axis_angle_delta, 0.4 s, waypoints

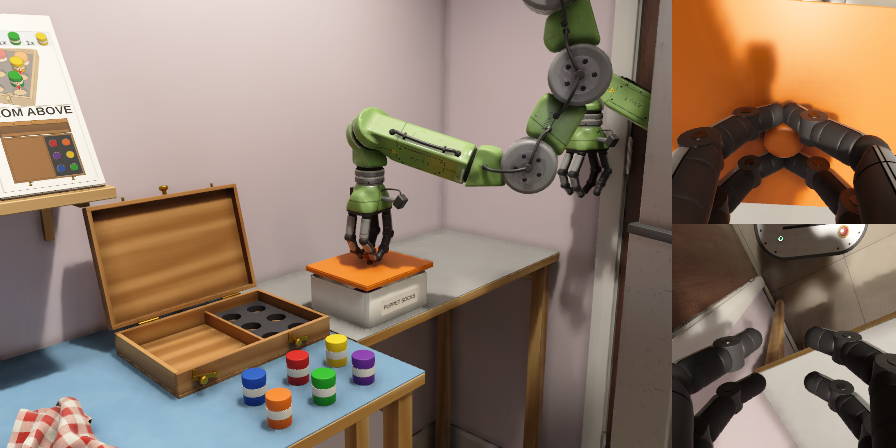R 290 -128 200, 0 0 -100, 8 100 0, 29, tips 18 -22 147, 18 22 146, -18 23 146, -18 -22 146. L 313 429 117, 3 0 -100, -37 93 -1, 0, tips 19 5 146, 18 -6 146, -18 -6 145, -18 6 146. Base. Camera -759 970 473, 89 -39 -24, -41 -91 -3

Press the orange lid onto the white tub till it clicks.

right position: 0.1 0.0 0.0; thumb: 0.0 0.0 0.0; index: 0.0 0.0 0.0; middle: 0.0 0.0 0.0; ring: 0.0 0.0 0.0
left position: -0.1 0.0 -0.2; rotation: -0.27 0.96 0.08 0.2; thumb: -0.1 -1.2 -0.6; index: 0.0 2.0 -1.0; middle: 0.0 1.7 -0.9; ring: 0.0 -1.8 -0.9
